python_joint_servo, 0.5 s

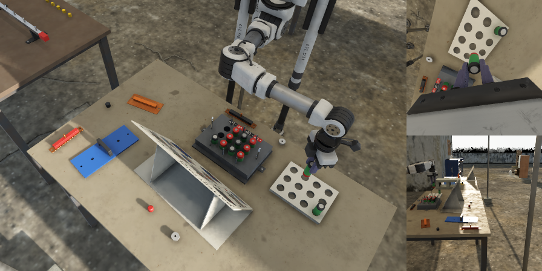R joints 11 100 -88 87 -81 92 -44, 716 311 972, 2 0 -100, 87 50 1, 25. Torso joints 629. Base. Camera 1340 180 1839, -54 -22 -81, -42 91 3
arm.servo_j([0.185, 1.746, -1.536, 1.514, -1.412, 1.611, -0.760])
arm.gripper.move(0.025)
torso.move(0.629)
base.move(0.000, 0.000, 0.000)

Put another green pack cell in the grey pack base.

arm.servo_j([0.530, 1.771, -1.454, 1.819, -1.352, 1.634, -0.788])
arm.gripper.move(0.000)
